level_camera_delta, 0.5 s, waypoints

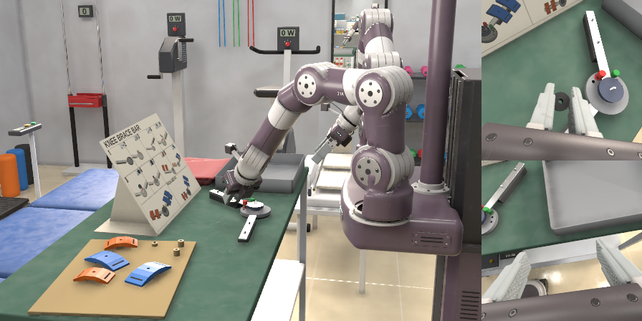R 245 480 1812, -62 77 15, 22 0 97, 94. L -35 531 1543, -32 72 62, 89 1 45, 23. Base. Camera 614, 0 26 96, 100 2 0

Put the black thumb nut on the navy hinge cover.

R500500500 L570506556501515500493 B500500500
